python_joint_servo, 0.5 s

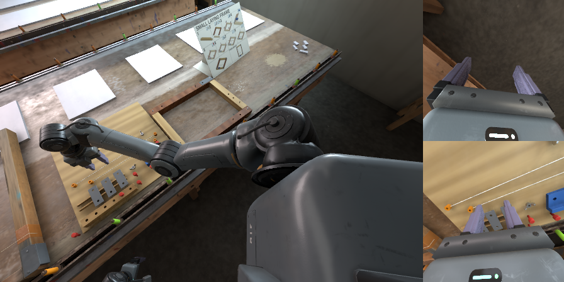R joints 51 -1 14 52 -44 -107 -91, 664 -255 868, 0 0 -100, -82 -58 0, 45. L joints 9 -2 -15 77 -7 -86 22, 464 128 618, 0 0 -100, 0 100 0, 94. Torso joints 372. Base. Head -83 60. Camera 168 -66 1488, 6 -49 -87, -99 -12 0
right.servo_j([0.889, -0.014, 0.248, 0.914, -0.759, -1.865, -1.597])
right.gripper.move(0.045)
left.servo_j([0.149, -0.030, -0.258, 1.345, -0.117, -1.497, 0.377])
left.gripper.move(0.094)
torso.move(0.372)
base.move(0.000, 0.000, 0.000)
head.move(-1.451, 1.052)

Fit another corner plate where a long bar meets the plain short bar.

right.servo_j([0.921, -0.124, 0.101, 0.812, -0.768, -1.793, -1.603])
left.servo_j([0.148, -0.031, -0.259, 1.345, -0.117, -1.496, 0.377])
